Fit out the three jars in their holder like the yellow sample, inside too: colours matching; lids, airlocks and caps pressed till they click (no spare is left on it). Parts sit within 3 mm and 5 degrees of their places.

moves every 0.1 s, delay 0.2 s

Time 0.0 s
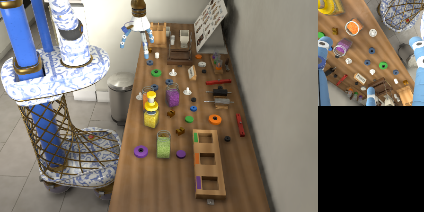C539 R481660552500600500464501593142t500418647i571541647m429541647e402580539

hold
R500497500
R500490500e500491500
R500483500e500482500
R500480500e501478500
R500481500e501479500
R500487500e500486500
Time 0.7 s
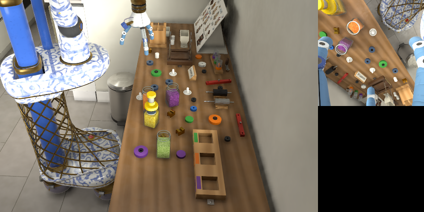C539 R481654551500600500464501593142t500418647i571541647m429541647e402574539

Re500495500
hold
hold
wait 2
R500498501
R500495502500500498500
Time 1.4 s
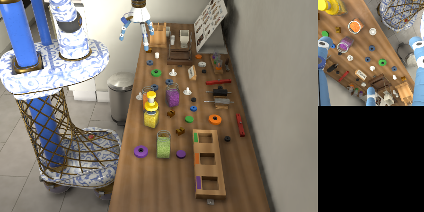C539 R481650551500600500464501593142t500418647i571541647m429541647e402570539

R501491505499500496500e492494509
R501486508498500495500e489490517
R501483511498500494500e486488522
R502483514497500492500e485487527
R503485517496500492500e486487533
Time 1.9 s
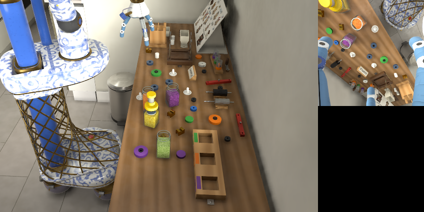C539 R481646554506600497464505593142t500418647i571541647m429541647e399568543

R504489521496499494500e491487538
R505496524496499496500e497488541
R506505525496499497500e503489542
R507515525497498499500e510492541
R507524524498498502500e518494538
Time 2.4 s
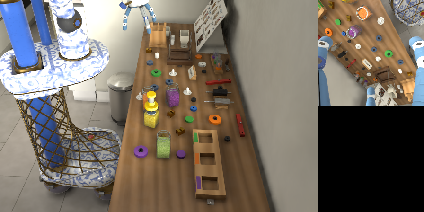C539 R484641566518598489464517592142t500418647i571541647m429541647e394560567

R506532522499499504500e524497533
R504538519501500505500e528500526
R501541517503501506500
R499541515505501506500
R498538513506501506500e529504506
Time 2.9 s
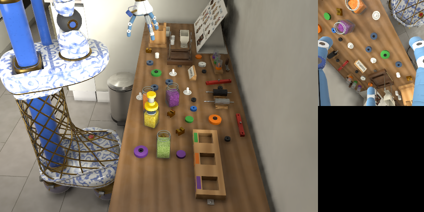C539 R487659577510599489462514591142t500418647i571541647m429541647e409559583

R496533511506501505500e525504498
R496527509505502504500e521504496
R496521508505501503500e516504497
R497514506504501502500e510503497
R498507502
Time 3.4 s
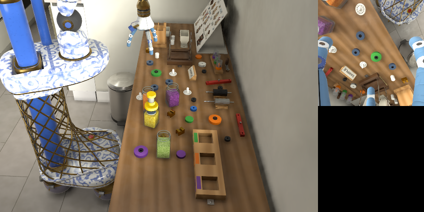C539 R485676583501600497463503593142t500418647i571541647m429541647e420561584

hold
hold
hold
hold
B500499499
B501494495
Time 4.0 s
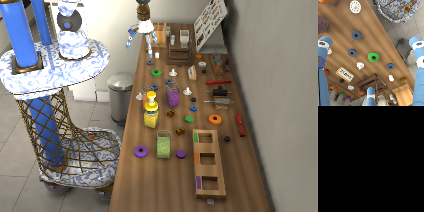C539 R484678584500600500464500593142t500418647i571541647m429541647e423562584

B502485488
R501500499 B503475481
B503466474
B504459467
B504453462
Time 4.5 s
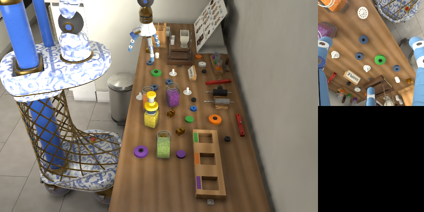C539 R489678570500600500469500595142t500418647i571541647m429541647e428562573

B505448458
B505444456
B505441454
B505441454
B505443455
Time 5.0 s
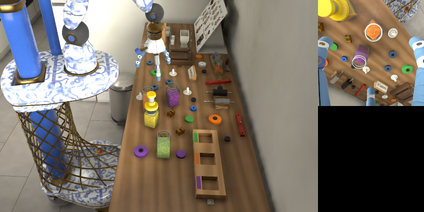C539 R498678532500600500483500598142t500418647i571541647m429541647e436562547

B505446457
B504450460
B504456465
B504464471
B503472478
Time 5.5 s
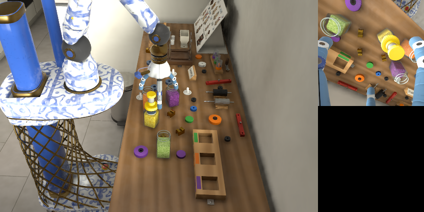C539 R501678484500600500500500600142t500418647i571541647m429541647e443562506

B502481485
B501490492
hold
hold
hold
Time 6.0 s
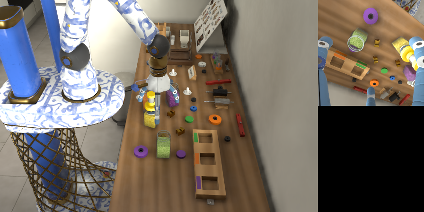C539 R500678470500600500505500600142t500418647i571541647m429541647e444562495

hold
R501500512500504500500t500503500i497499500m503498500
R501501525500509500500t500509500i492496500m508496500
R502502538500514500500t500512500i490494500m510494500
R503502547501518500500t500510500i491494500m509495500
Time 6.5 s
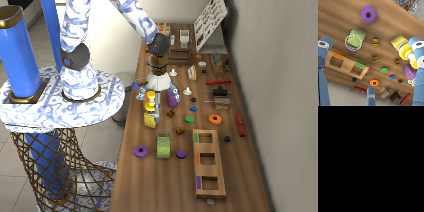C539 R500678474500600500509500600142t500420647i569540647m431540647e443561496

R501502552501519500500t500507500i491494500m509495500
R498502554501519500500t500506500i491495500m509495500
R494502555501519500500t500505500i491495500m509495500
R490504555501519501500t500506500i491495500m509495500
R485508553501518501500t500507500i491495500m509495500
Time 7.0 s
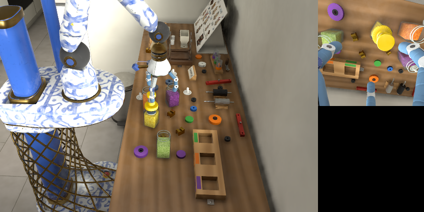C539 R500680504500600499545500589107t500436647i552530647m448530647e441560503

R482515550501518500500t500508500i497498500m503498500
R481524545501517500500t500508500i497498500m503498500
R481530539501515500500t500498500
R486529527501510500500t500508499i483490497m517490497
R491524515501506500500t500500499i499499500m501499500
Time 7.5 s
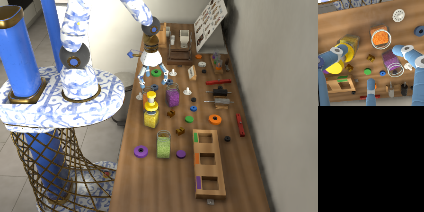C539 R493688527500600499569500572089t500446647i545526647m455526647e444561509

R496514506t500504500i503502500
Rt500502500i506504501m494504501
Rt500502500i503502500m497502500
R500500500
R500501500t500503500i498499500m502498500
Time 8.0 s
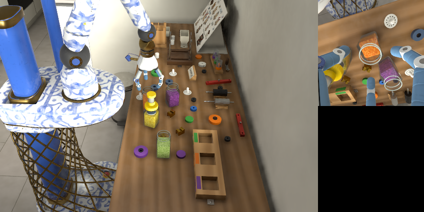C539 R489696533500600500575500567082t500450647i542524647m458524647e452564514

R501505499t500505500i496498500m504497500
R502510498t500505500
R502513498t500505500i496497500m505498500
R501514499t500505500i496497500m505498500
R500514499t500505500i496497500m505498500
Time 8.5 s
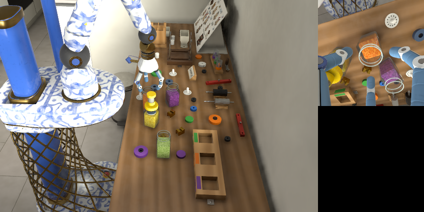C539 R490700533500600500574500567074t500455647i539523647m461522647e455566515

R500512499t500505500i495498500m505497500
R500507500t500505500i495498500m505497500
R500502500t500505500i495498500m505497500
Rt500505500i495497500m505497500
Rt500505500i495497500m505497500
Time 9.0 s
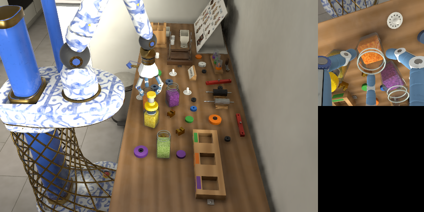C539 R490705533500600500574500567059t500463647i533519647m468519647e460568517

Rt500505500i495497500m505497500
Rt500501500i500499500m505497500
Rt500499500m505497500
Rt500505499i493496498m505497498
Rt500515495i481490493m514491493
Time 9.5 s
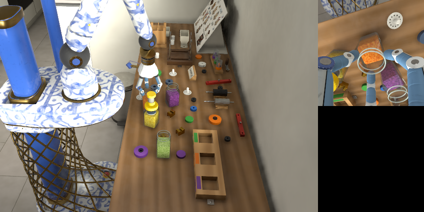C539 R490705533500600500574500567050t500467647i530517647m474515647e460568517

Rt500522492i472484487m524486486
Rt500523491i471482485m527485485
Rt500522491
R500498500
R500489500
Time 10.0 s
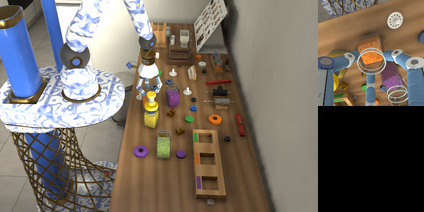C539 R490705533500600500574500567045t500469646i528517647m476513646e460568517

R501477499
R504464496
R509453493
R514450489
R517451486
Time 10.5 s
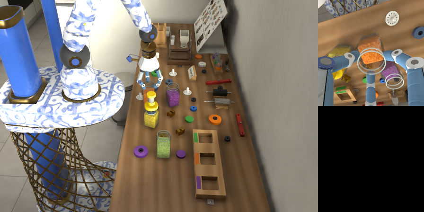C539 R491694531500600500574500567045t500469646i528517647m476513646e452564513

R519452485
R519452484
R520454482i473481486m527487486
R521458479500501500500
R521471469
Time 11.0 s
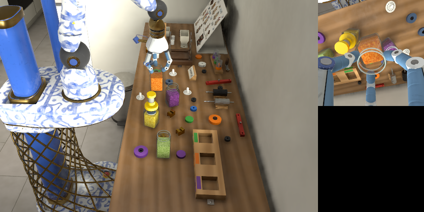C539 R502665522500600500574500567045t500469646i528517647m476514646e434559507

R520485460
R519498455
R520507455499501500500
R523516457
R526521460
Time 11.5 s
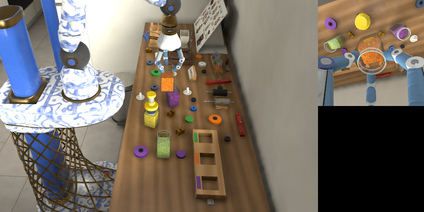C539 R512659501500600501575500566045t500469646i529516647m477514646e439560503

R528523461
R528523461499501499500
R528523461
R528523462
R528523462500501499500
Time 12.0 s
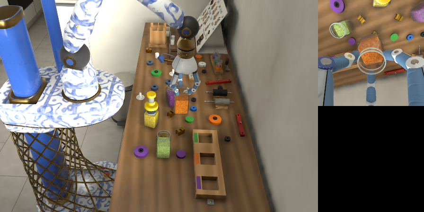C539 R527671479499600500576500565045t500469646i529516647m477514646e459567496

R528523462
R528523462
R528523462
R528523462499501499500
R527522465
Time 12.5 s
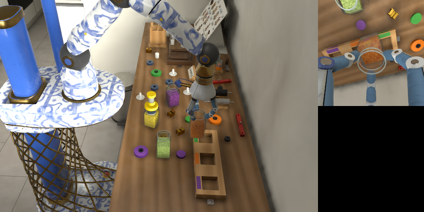C539 R540682460499600501577500564045t500469646i529516647m477514646e473578488

R519521476
R511518487
R505510496
hold
hold
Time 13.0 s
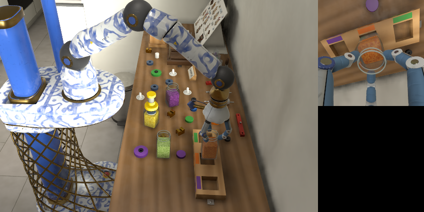C539 R550694446500600501577500564045t500469646i529516647m477514646e485593478

hold
R500499500
Rt500522491i471483486m526487487
R498501499
R497505498500501500500
R497508498
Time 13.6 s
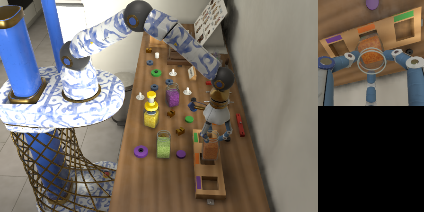C539 R550694446500600500577500564045t500469646i529517647m477514646e485593478

R498510499500501500500
R500511500
R500512500
R500512500i472482485
R500511500
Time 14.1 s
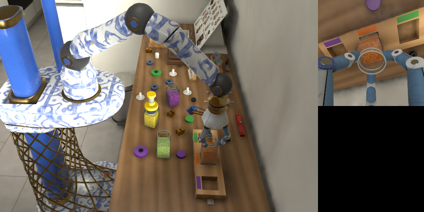C539 R549700446500600500578500562045t500469646i528517647m477514646e486595477

R500507500
R499503500
hold
hold
hold
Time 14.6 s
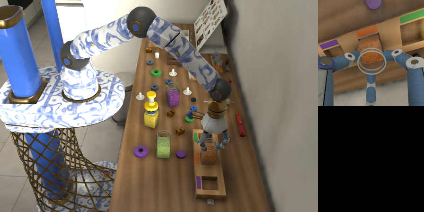C539 R549704445500600500578500562045t500469646i528517647m476514646e487597476

R500502500t500511496i485490494m514493494
Rt500500501i499500500m501500500
Rt500499500i501500500m499500500
R499501501t500498500i501500500m499500500
R499500501i502500500m499501500
R500497500t500498500i502501500m499501500
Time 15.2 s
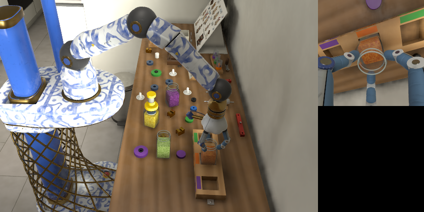C539 R549704446500600500578500562050t500467647i530518647m474515647e488597476

R499488501t500492500i507504500m491506500
R498479505t500486500i511506500m484509499
R493479521500498500500t500486500i511506500m484509500
R487485539500496500500m491505500
R483491549500495501500
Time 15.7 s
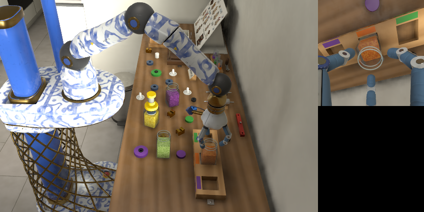C539 R548699448500600500578500563072t500456647i538522647m462522647e486595477

R482496552500495501500
R483498552500495500500
R483498553500495500500e489484527
R482498553501495501500e490486527
R482499553501495501500e489488524
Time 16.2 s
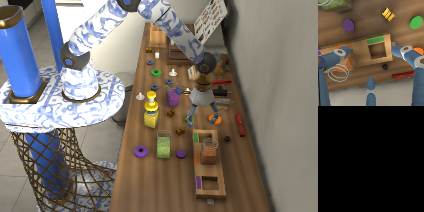C539 R540695475501600499572500570084t500450647i543525647m457525647e479582490

R482499552501495501500
R482498552500495501500
R483498552500495500500
R483498553501495500500
R482498552501495501500
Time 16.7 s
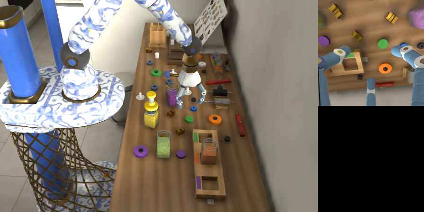C539 R531694503500600499565500576084t500450647i543525647m457525647e473575504

R482498552500495501500
R483498552500495500500
R483500549501495500500
R488505536
R493509522500498501500
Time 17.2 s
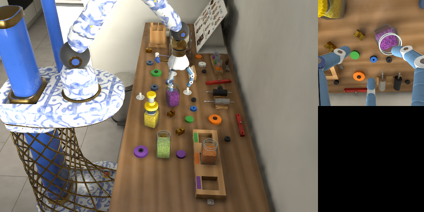C539 R522694532500600499557500582084t500450647i543525647m457525647e467572515

R497507510
hold
R500500499
hold
R500501500t500503500i498499500m502498500
